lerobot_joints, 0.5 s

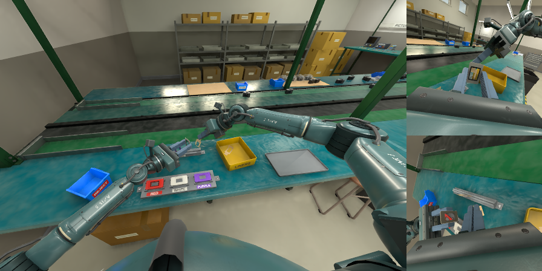R joints 75 41 -84 87 -83 44 12, 575 -90 133, 31 63 -72, 50 -75 -44, 1. L joints 29 28 -50 96 -77 11 -62, 531 -18 137, 56 -83 -1, -83 -56 0, 29. Torso joints 346. Base. Head -10 40. Camera 113 -15 533, 75 -14 -64, -18 -98 0
{"right_j1.pos": 75.0, "right_j2.pos": 41.4, "right_j3.pos": -83.9, "right_j4.pos": 87.0, "right_j5.pos": -82.5, "right_j6.pos": 44.3, "right_j7.pos": 12.4, "right_grip.pos": 1, "left_j1.pos": 29.0, "left_j2.pos": 28.4, "left_j3.pos": -50.0, "left_j4.pos": 96.1, "left_j5.pos": -77.4, "left_j6.pos": 10.8, "left_j7.pos": -62.5, "left_grip.pos": 26, "t1.pos": 345.7, "forward.pos": 0.0, "left.pos": 0.0, "turn_left.pos": 0.0, "pan.pos": -10.4, "tilt.pos": 40.0}

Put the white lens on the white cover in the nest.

{"right_j1.pos": 76.3, "right_j2.pos": 45.8, "right_j3.pos": -84.7, "right_j4.pos": 90.3, "right_j5.pos": -85.1, "right_j6.pos": 46.4, "right_j7.pos": 10.2, "right_grip.pos": 2, "left_j1.pos": 41.1, "left_j2.pos": 35.8, "left_j3.pos": -65.3, "left_j4.pos": 98.8, "left_j5.pos": -96.3, "left_j6.pos": 5.9, "left_j7.pos": -34.4, "left_grip.pos": 22, "t1.pos": 345.6, "forward.pos": -0.2, "left.pos": -0.2, "turn_left.pos": 0.0, "pan.pos": -10.3, "tilt.pos": 40.0}
